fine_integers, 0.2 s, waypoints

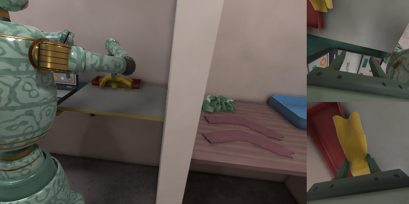R 587 -168 145, 12 4 -99, -96 -26 -12, 48. L 396 7 183, 0 0 -100, -97 -25 0, 70. Base. Camera -387 -776 499, 86 28 -42, 34 -94 7
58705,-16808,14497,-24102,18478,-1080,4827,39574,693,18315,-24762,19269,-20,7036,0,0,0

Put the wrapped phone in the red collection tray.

62875,-15786,13927,-24022,18374,-1272,4225,39570,698,18317,-24777,19285,-10,7036,0,0,0
